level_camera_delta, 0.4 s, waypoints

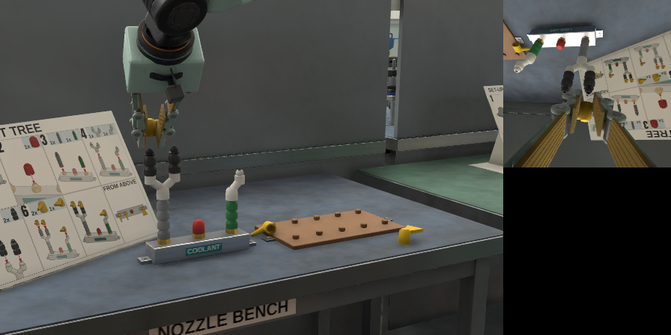R -186 207 1280, -20 72 67, -96 0 -29, 23. Base. Camera 1263, 0 21 98, 100 -1 0

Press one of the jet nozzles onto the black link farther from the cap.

R497511499503498500477 B500500500
